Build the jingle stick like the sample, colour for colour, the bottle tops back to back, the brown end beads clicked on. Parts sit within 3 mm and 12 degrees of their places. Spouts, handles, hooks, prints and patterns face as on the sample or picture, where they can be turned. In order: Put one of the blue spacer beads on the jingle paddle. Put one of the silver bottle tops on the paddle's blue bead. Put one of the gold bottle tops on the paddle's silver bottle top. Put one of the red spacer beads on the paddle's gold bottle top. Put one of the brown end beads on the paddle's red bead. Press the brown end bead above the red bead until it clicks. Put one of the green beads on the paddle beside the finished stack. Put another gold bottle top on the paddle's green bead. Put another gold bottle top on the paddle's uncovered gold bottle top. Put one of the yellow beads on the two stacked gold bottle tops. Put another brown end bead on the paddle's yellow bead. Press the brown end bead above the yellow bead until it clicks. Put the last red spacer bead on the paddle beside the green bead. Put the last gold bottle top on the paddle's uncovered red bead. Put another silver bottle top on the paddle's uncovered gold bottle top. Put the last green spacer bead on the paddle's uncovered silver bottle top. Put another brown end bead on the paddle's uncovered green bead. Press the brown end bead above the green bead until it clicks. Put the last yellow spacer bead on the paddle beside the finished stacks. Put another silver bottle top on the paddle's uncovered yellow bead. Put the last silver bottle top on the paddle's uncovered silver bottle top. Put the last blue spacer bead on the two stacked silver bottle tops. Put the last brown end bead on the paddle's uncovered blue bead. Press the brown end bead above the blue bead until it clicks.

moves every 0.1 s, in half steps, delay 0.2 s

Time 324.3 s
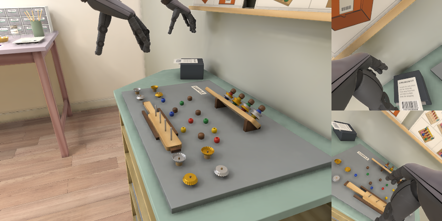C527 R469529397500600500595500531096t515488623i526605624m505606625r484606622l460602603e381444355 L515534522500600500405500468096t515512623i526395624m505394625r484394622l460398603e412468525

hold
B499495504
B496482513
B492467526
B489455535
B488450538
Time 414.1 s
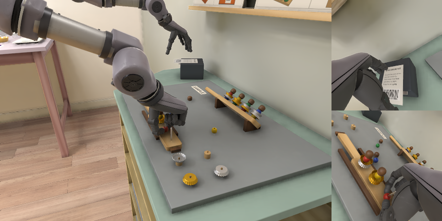C527 R496582380500600501573500569005t515531608i522558610m505544564r488541558l473539552e413489353 L512555516500600500410500456096t515512623i526395624m505394625r484394622l460398603e409489505

R502478499t500492501i501509499m500500505r500499504l500499503
R503454492499502498500t500490500i501512499m500500506r500499506l500499505
R506440479499504498500t500490500i501511500m500500506
R513446448500510500500t500494499m500500505r500500504l500500504
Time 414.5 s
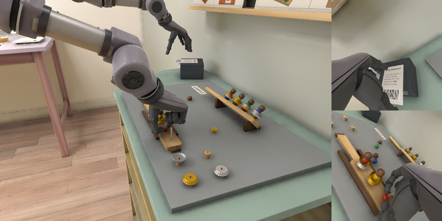C527 R496579380500600501573500569012t515526609i522564610m505544566r488541558l473538553e412488352 L512555516500600500410500456096t515512623i526395624m505394625r484394622l460398603e409489505

R524466418500518500500t500498500r500500503
R529496400500522500500m500500502l500500502
R528520396500522500500m500500501
R528532396500524500500
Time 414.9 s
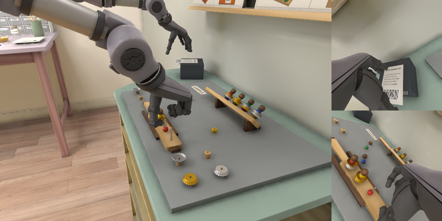C527 R499569370501600500577500563026t515518608i523574610m505544573r489540565l473538558e414477341 L512555516500600500410500456096t515512623i526395624m505394625r484394622l460398603e409489505

R530534397498522501500
R526534405498520501500
R524532418500518500500
R517526440500514500500
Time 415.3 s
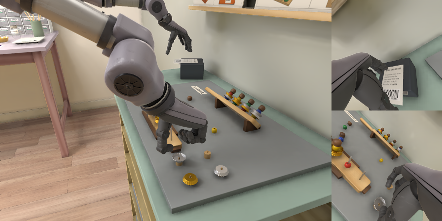C527 R505575348500600500587500550026t515518609i523574610m505543574r489540566l473538559e422476343 L512556516500600500410500456096t515512623i526395624m505394625r484394622l460398603e409489505

R511520461497510500500
R503512479
R499506493
R499502498500500500500
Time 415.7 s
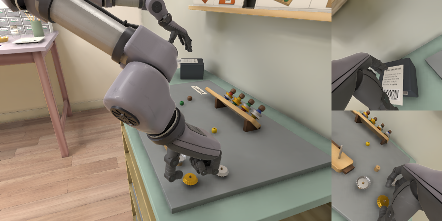C527 R509580335500600500591500541026t515518609i523574610m505543574r489540566l473538559e432479349 L512555516500600500410500456096t515512623i526395624m505394625r484394622l460398603e409489505

hold
hold
R500512500t500503500i500498500
R498522501t500506500i499495500
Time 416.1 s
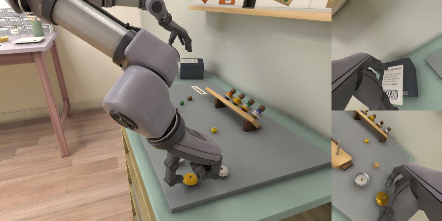C527 R509581334500600500592500540026t515518609i523574610m505543574r489540566l473538559e433480350 L512555516500600500410500456096t515512623i526395624m505394625r484394622l460398603e409489505

R500518503
Ri499495500
Ri499495500
R500500500t500501500i499495500
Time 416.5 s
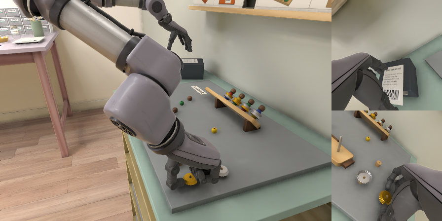C527 R509584335500600500592500540019t515523609i523570610m505543574r489540566l473538559e436481354 L512555517500600500410500456096t515512623i526395624m505394625r484394622l460398603e409489505

Rt500501500i499495500
Rt500503500i499495500
Rt500500499i500499499
Rt501503498i500497498m500500498r500500498l500500498
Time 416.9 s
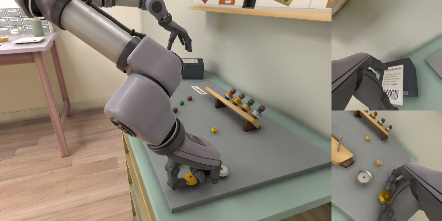C527 R509584335500600500592500540015t515525609i523565610m505543574r489540566l473538559e436481354 L512555516500600500410500456096t515512623i526395624m505394625r484394622l460398603e409489505

Rm500500497r500500497
Rt501505499i500496499m500500497l500500497
R500498500i500496499m500500497r500500497
R500494500i500495499m500500497r500500497l500500498
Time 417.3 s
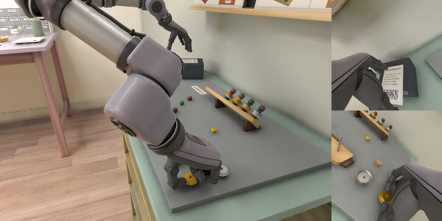C527 R509584335500600500592500540013t516526608i522564609m505544572r489540564l473538558e436481354 L512556516500600500410500456096t515512623i526395624m505394625r484394622l460398603e409489505

R500488500t500504499m500500497l500500498
R500484503m500500497r500500497l500500498
R493480519500496500500
R487478543500492500500t501505499i500495498m500500497r500501498l500501498
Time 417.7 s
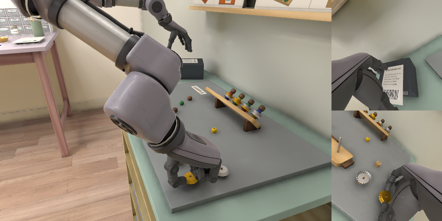C527 R509582335500600500592500540012t515526608i522563610m505544569r489540561l473538555e434481352 L512556516500600500410500456096t515512623i526395624m505394625r484394622l460398603e409489505

R480474571500488500500
R477470589500486500500
R474466597502484499500m500501499r500501499l500501499
R472466602503484500500
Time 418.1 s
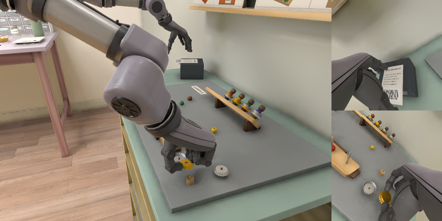C527 R507578342500600499590500544012t515526609i522562610m505544565r488541558l473538553e425478345 L512556516500600500410500456096t515512623i526395624m505394625r484394622l460398603e409489505

R472470599501484502500
R474474597501484502500
R475484590502484499500
R479496579502486499500
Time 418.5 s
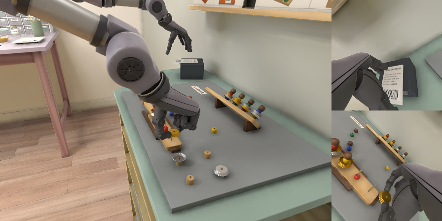C527 R501571363500600499584501554012t515526609i522562610m505545564r488542557l472539552e415477341 L512556516500600500410500456096t515512623i526395624m505394625r484394622l460398603e409489505

R485512553
R492520531501496502500
R496518511
hold
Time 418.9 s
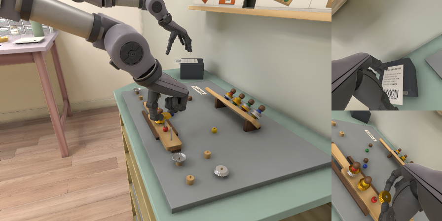C527 R497570379500600500579500562012t515526609i522562610m505545564r488542557l472539552e410482345 L512556516500600500410500456096t515512623i526395624m505394625r484394622l460398603e409489505

hold
hold
hold
R502506499
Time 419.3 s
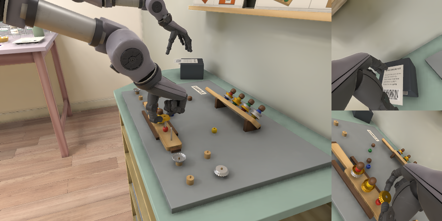C527 R496572380500600500578500562012t515526609i522562610m505545564r488542557l472539552e409484348 L512555516500600500410500456096t515512623i526395624m505394625r484394622l460398603e409489505

R504512499
R503514500
R503514500
R503520500
R500528500
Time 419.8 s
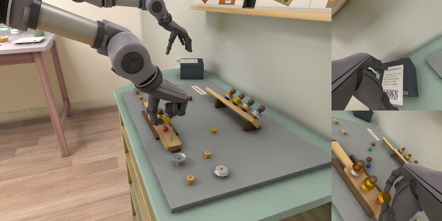C527 R497574380500600500578500562012t515526609i522562610m505545564r488542557l472539552e410486349 L512555516500600500410500456096t515512623i526395624m505394625r484394622l460398603e409489505

R498524501
R500516500
hold
hold
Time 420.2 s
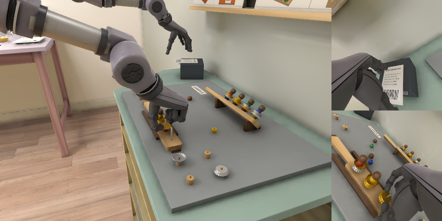C527 R497579380500600500578500562012t515526609i522562610m505545564r488542557l472539552e411489352 L512556516500600500410500456096t515512623i526395624m505394625r484394622l460398603e409489505

hold
R500500500t501502499i500498499
R500502500t500501500i500499500
Rt500499500i500501500
hold
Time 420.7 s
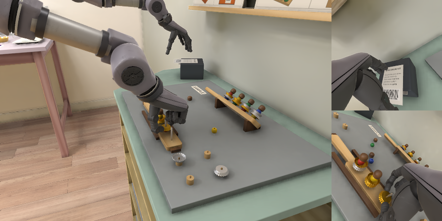C527 R497580380500600500578500562012t515526609i522562610m505545564r488542557l472539552e411489353 L512555516500600500410500456096t515512623i526395624m505394625r484394622l460398603e409489505

Rt500498500i500501500
Ri500501500
Rt500495500i500505500
R500498500t500492501i501510500m500499505r500499504l500499503
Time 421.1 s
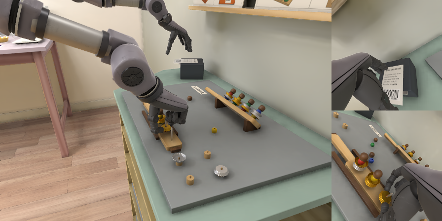C527 R497580380500600500578500562014t515525609i522564610m505545564r488542557l472539552e411489353 L512555516500600500410500456096t515512623i526395624m505394625r484394622l460398603e409489505

R499490498t501493499m500499507r500499505l500499505
R500480494t501497499m500499507r500499506
R506474473499498498500t501501499m500500505r500499505l500499504
R513476448499494498500m500500503l500499503
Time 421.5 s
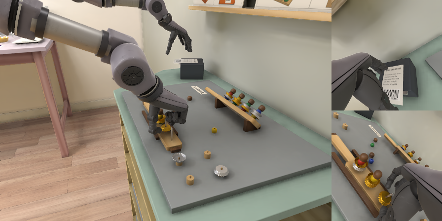C527 R497579380500600500578500562026t515517609i523572610m505544568r488541560l473539555e411489353 L512555516500600500410500456096t515512623i526395624m505394625r484394622l460398603e409489505

R521488418500492500500t500501500m500500502
R524502400501492502500r500500501
R525510401500492500500m500500501
R523514411500492500500
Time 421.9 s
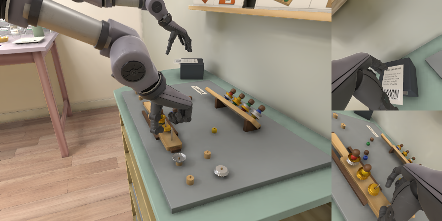C527 R499575370500600499576500565026t516518608i523574610m505543573r489540565l473537559e415482346 L512556516500600500410500456096t515512623i526395624m505394625r484394622l460398603e409489505

R516514436500494500500
R510512460500496500500
R504508480
R502504493
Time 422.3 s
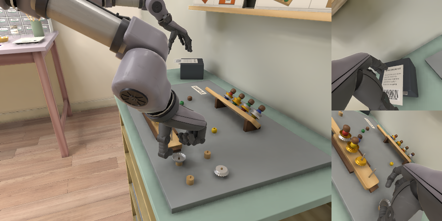C527 R504578352500600500573500569026t516518608i523574610m505543574r489540566l473537559e426479346 L512555516500600500410500456096t515512623i526395624m505394625r484394622l460398603e409489505

hold
hold
R500508500t500504500i500496499
R499514498t500506500i500494499
